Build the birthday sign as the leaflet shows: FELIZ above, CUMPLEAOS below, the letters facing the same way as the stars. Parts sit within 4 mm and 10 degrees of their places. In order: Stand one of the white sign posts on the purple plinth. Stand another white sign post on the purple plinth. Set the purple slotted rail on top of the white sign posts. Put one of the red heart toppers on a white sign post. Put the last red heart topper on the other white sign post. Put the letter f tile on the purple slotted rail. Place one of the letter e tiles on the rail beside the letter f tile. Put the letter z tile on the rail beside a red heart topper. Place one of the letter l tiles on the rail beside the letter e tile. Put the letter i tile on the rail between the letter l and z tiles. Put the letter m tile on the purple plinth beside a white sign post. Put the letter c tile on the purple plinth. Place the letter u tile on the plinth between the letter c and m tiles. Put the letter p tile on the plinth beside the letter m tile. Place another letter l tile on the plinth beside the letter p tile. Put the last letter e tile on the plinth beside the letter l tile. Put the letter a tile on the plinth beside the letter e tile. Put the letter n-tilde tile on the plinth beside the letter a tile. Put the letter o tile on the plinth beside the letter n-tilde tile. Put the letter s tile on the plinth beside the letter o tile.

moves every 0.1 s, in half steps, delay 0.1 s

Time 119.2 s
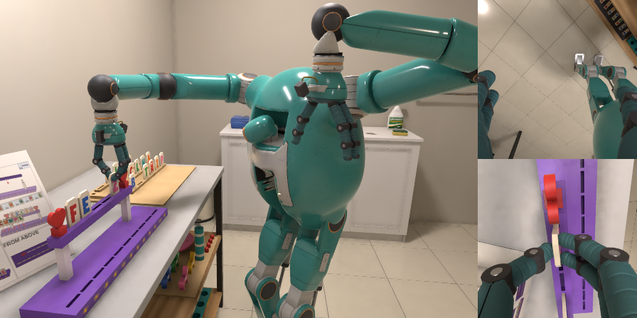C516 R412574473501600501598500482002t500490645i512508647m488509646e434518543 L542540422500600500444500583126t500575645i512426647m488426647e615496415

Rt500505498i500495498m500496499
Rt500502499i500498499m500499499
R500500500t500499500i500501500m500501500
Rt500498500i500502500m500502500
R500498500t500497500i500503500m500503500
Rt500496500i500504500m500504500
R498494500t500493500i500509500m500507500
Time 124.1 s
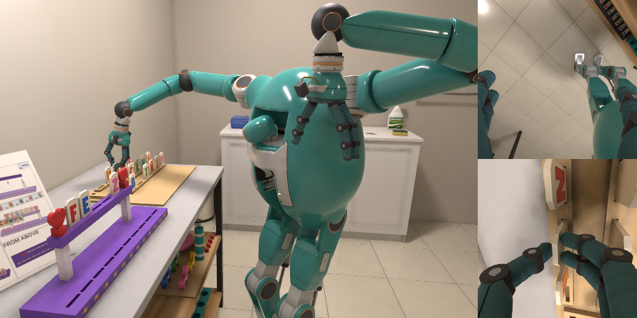C516 R370602592476597503596525487004t500488646i512510647m488510647e443517626 L542540422500600500444500583126t500575645i512426647m488426647e615496415

R502496500t500504498i500497498m500497498
R504492499t500508496i500495497m500494497
R506486499t500509496i500493497m500493497
R510484498
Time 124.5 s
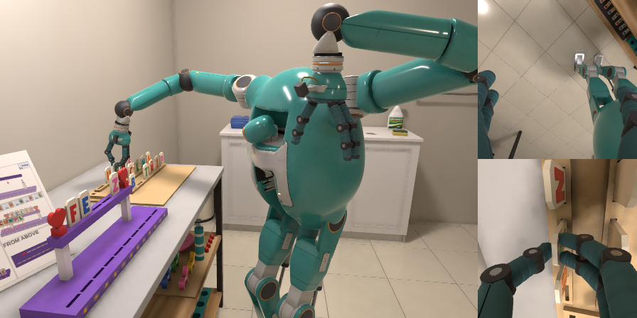C516 R370600592476597503596525487002t500489645i512509646m488509647e444516627 L542540422500600500444500583126t500575645i512426647m488426647e615496415

R512480498m500493497
R512476500
R510472498500500498500
R506464497
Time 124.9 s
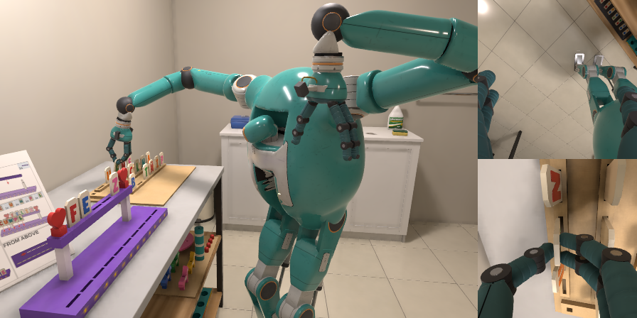C516 R373596592476597503596524487002t500490645i512509646m488509647e446513629 L542540422500600500444500583126t500575645i512426647m488426647e615496415

R504450489500500498500
R508436478499500496500
R515430460499500494500e498478492
R522434445501500494500
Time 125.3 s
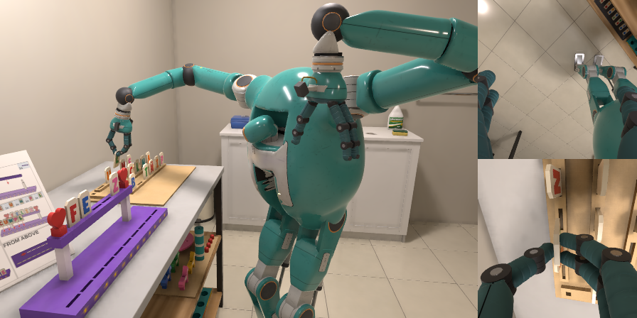C516 R374585588478597502597522487002t500490645i512509646m488509647e446509629 L542540422500600500444500583126t500575645i512426647m488426647e615496415

R525442432501500494500
R528448423499500494500
R531454419499500494500
R531458419499500494500
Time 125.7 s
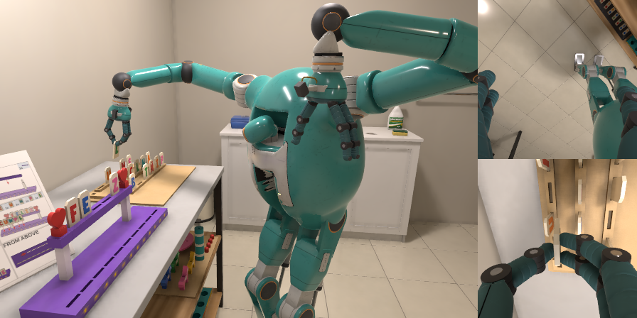C516 R380572573482598502597518487002t500490645i512509646m488509647e443508624 L542540422500600500444500583126t500575645i512426647m488426647e615496415

R531460419499500494500
R531460419499500494500
R528464427501500494500e477494456
R523470438
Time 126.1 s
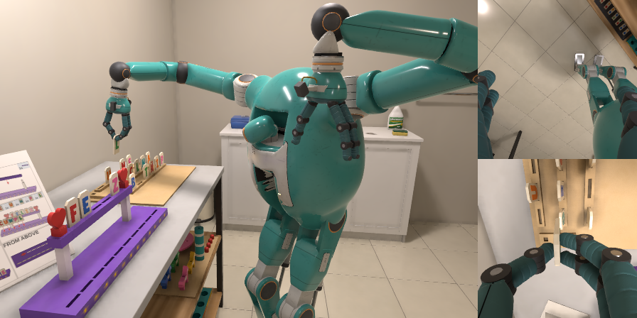C516 R387563556486599502598514487002t500490645i512509646m488509647e437508615 L542540422500600500444500583126t500575645i512426647m488426647e615496415

R517476454499500496500
R512488469
R505492485
hold
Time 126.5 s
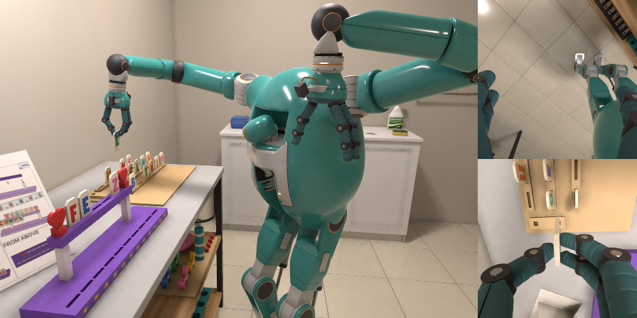C516 R390559547488599502598512487002t500490645i512509646m488509647e435508610 L542540422500600500444500583126t500575645i512426647m488426647e615496415

hold
R500500500
hold
B502503500
B505509500
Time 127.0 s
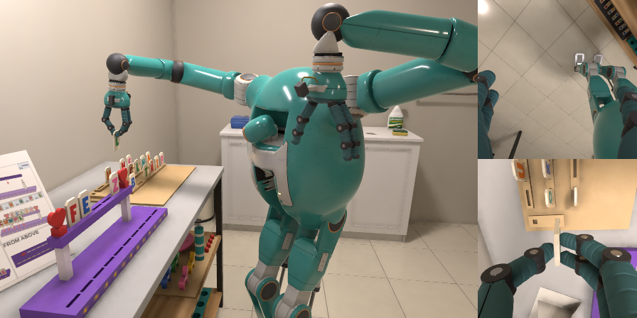C516 R390559546488599501598512487002t500490645i512509646m488509647e435508609 L542540422500600500444500583126t500575645i512426647m488426647e615496415

B509515500
B513520500
B516525500
B519529499
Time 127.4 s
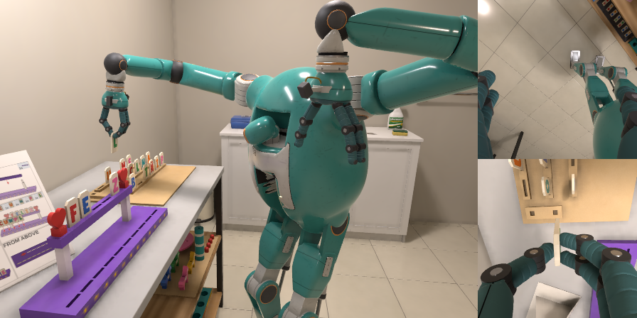C516 R391559537488599501598512487002t500490645i512509646m488509647e435508600 L543540412500600500444500583126t500575645i512426647m488426647e616496405

Rm500492497 B520532499
B522534500
B522535500
B522536499
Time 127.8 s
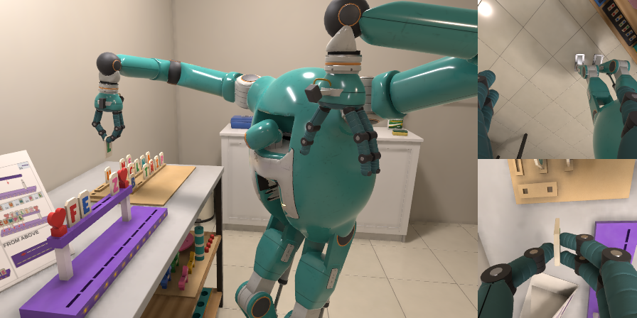C516 R391559519488599502598512487001t500490645i512509646m488508647e436508583 L543540395500600500444500583126t500575645i512426647m488426647e616496388

B522535499
B521532500
B519529500
B516525500
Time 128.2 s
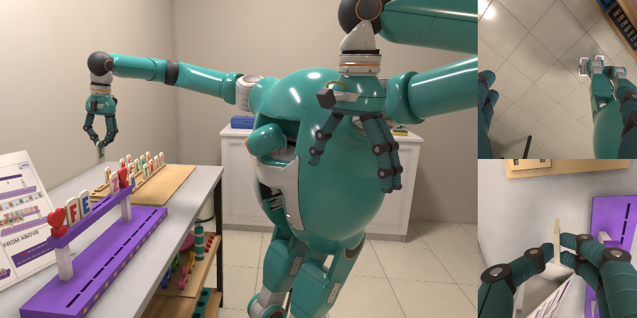C516 R392559502488599502598512487001t500490645i512509646m488508647e437508566 L544540378500600500444500583126t500575645i512426647m488426647e617496371

B513521500
B509515500
B506509500
hold
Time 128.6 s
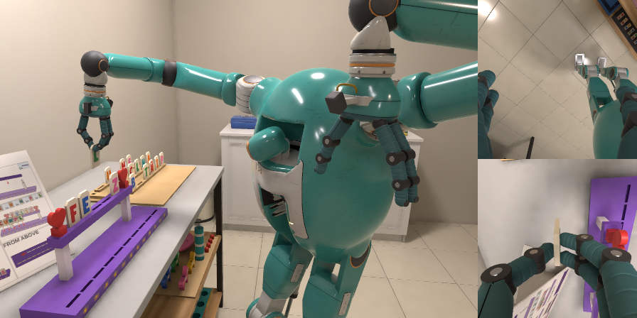C516 R393559494488599502598512487001t500490645i512509646m488508647e437508558 L544540369500600501444500583126t500575645i512426647m488426647e617496363

hold
hold
hold
hold
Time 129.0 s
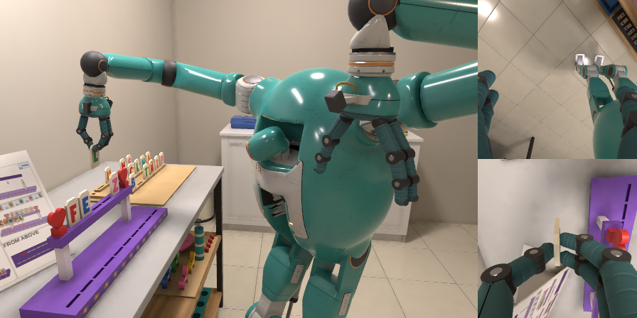C516 R392559495488599502598512487001t500490645i512509646m488508647e437508558 L544540370500600500444500583126t500575645i512426647m488426647e617496363

hold
hold
hold
R505500487
R512500469500500498500
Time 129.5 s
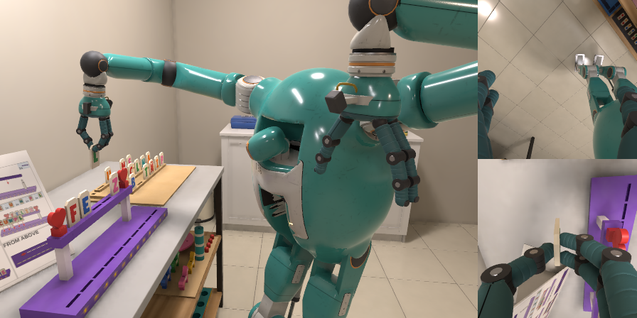C516 R392559494488599502598512486001t500490645i512509646m488508647e437508557 L544540370500600500444500583126t500575645i512426647m488426647e617496363

R518500449499500496500
R524500434499500494500
R529498419499500494500
R531498412499500494500
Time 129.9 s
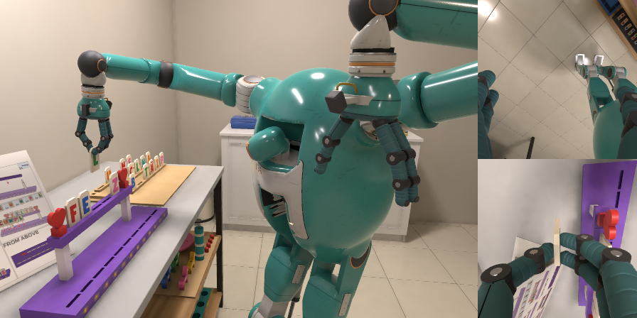C516 R397559482491600501599509486001t500490645i512509646m488508647e433509547 L544540370500600500444500583126t500575645i512426647m488426647e617496363

R533500410499500494500
R535502409498500492500e487502423
R533506410498502492500e490502420
R532512414499502494500e495506424
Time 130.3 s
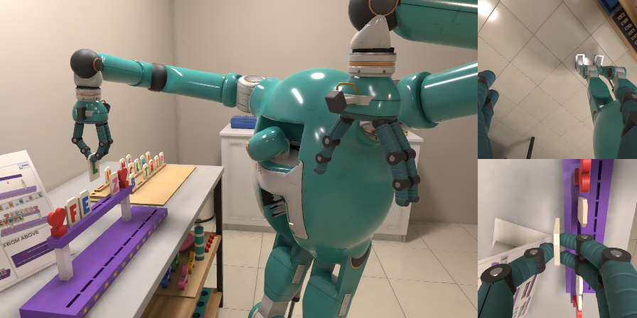C516 R404559463496600500599504486001t500490645i512509646m488508647e430510530 L544540370500600500444500583126t500575645i512426647m488426647e617496363

R526528434499500496500
R515538454499500496500
R508542478t500506498m500492496
R503532493
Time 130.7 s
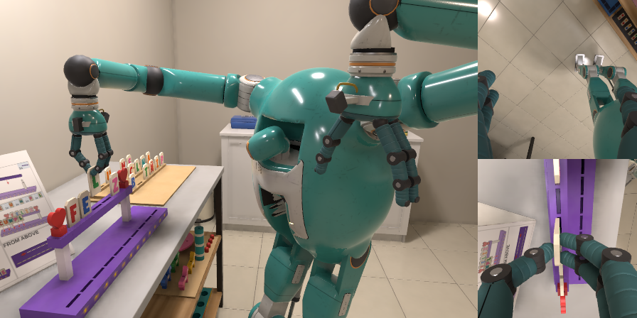C516 R409566449500600501599500486002t500490645i512509646m488508647e430514521 L544540370500600500444500583126t500575645i512426647m488426647e617496363

R500518500
R500508502
hold
hold
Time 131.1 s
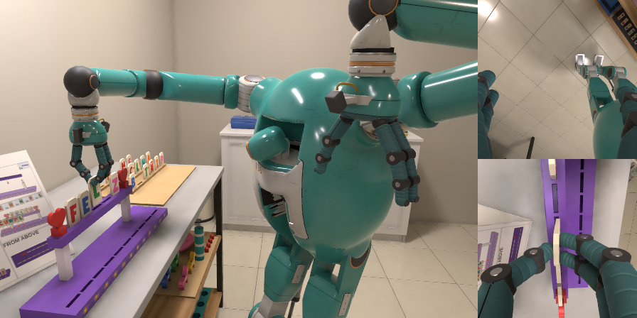C516 R409569450500600500599500486002t500489645i512509646m488508646e429516521 L544540370500600500444500583126t500575645i512426647m488426647e617496363

R496502501498494500500
R496506503498492500500
R496508503498494500500
R498506500
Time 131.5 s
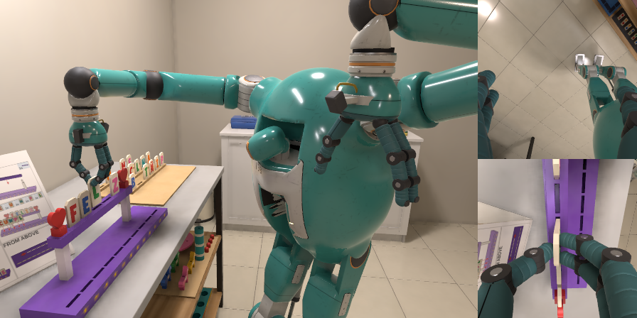C516 R409570450500600499599500489002t500489645i512509646m488508646e429516522 L544540370500600500444500583126t500575645i512426647m488426647e617496363

R500506500
R502508500
R502512500500500502500
R502512500501500504500
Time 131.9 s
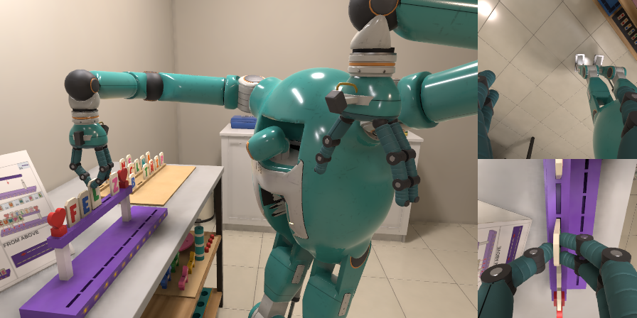C516 R409571450500600499599500490002t500489645i512509646m488508646e429517522 L544540370500600500444500583126t500575645i512426647m488426647e617496363

R502512500501500504500
R502512500501500504500
hold
hold
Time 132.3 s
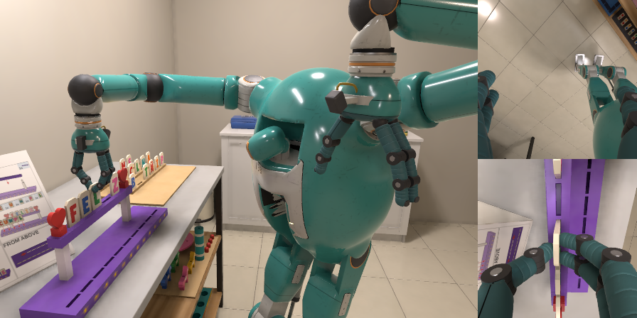C516 R409574450497600499599503490002t500489645i512509646m488508646e429518522 L544540370500600500444500583126t500575645i512426647m488426647e617496363

hold
Rt500504499i500497499m500497499
Rt500501500i500499500m500499500
R500498500t500499500i500502500m500501500
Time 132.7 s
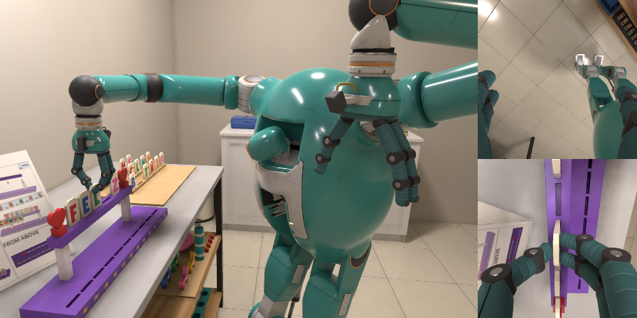C516 R409574450497600499599503490003t500489646i512509647m488508647e429518522 L544540370500600500444500583126t500575645i512426647m488426647e617496363

Rt500497500i500503500m500503500
Rt500496500i500504500m500504500
R500496500t500492500i500508500m500509500
R500484500t500494500m500508500
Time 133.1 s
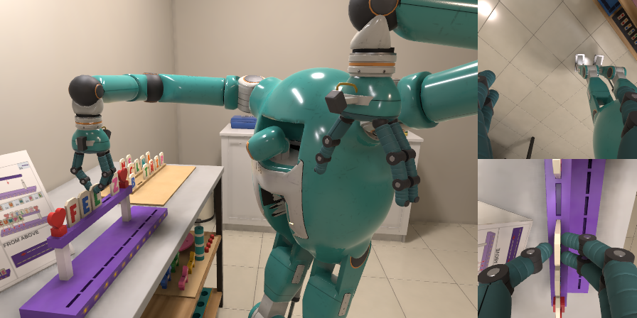C516 R409574450497600500599503490012t500484646i512514647m488513647e429518522 L544540370500600500444500583126t500575645i512426647m488426647e617496363

R500468502
R496450511m500503500
R493442526500498502500
R484454552501496504500
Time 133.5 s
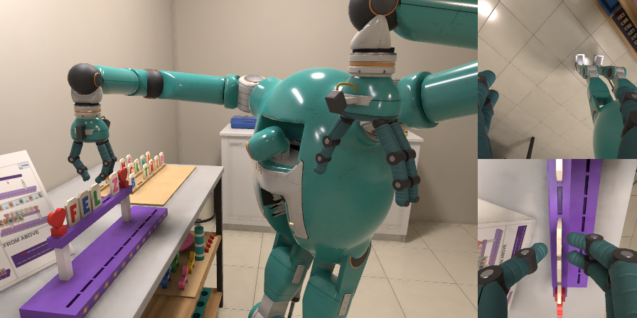C516 R408564452496600499599504491021t500480646i512519647m488519647e430513525 L544540370500600500444500583126t500575645i512426647m488426647e617496363

R477476580501494504500e506478570
R472494593501494504500
R470500594501494506500
R470506594501494506500
